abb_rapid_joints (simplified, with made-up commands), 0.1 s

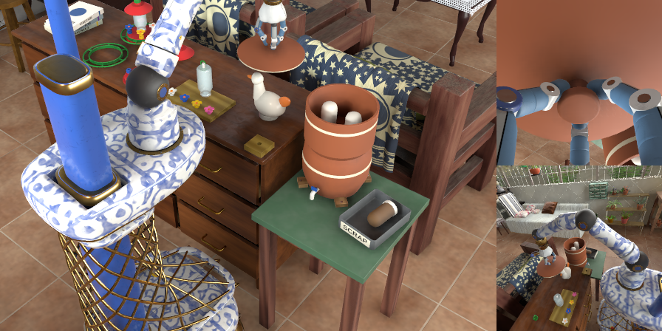R joints -10 42 -7 74 5 64 73, 618 58 388, 0 0 -100, 33 -94 0, 19, tips 0 -18 145, 14 8 146, -14 9 145. Torso joints 583. Base. Camera -713 -1103 1412, 54 52 -66, 68 -73 -1
MoveAbsJ [-10.1,42.3,-7.0,73.9,5.5,63.8,73.3], v10, fine, tool0;
g_MoveTo 18.8;
Set_thumb [0.0,-18.5,144.9];
Set_index [14.4,8.4,145.6];
Set_middle [-14.5,8.9,145.4];
Set_torso [583.5];
Set_base [0.0,0.0,0.0];

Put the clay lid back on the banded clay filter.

MoveAbsJ [-3.8,40.1,-5.6,77.1,4.4,62.8,59.9], v300, fine, tool0;
g_MoveTo 21.1;
Set_thumb [0.0,9.6,127.2];
Set_index [-20.0,-12.5,115.3];
Set_middle [20.3,-11.4,115.3];
Set_base [-0.1,0.1,0.0];
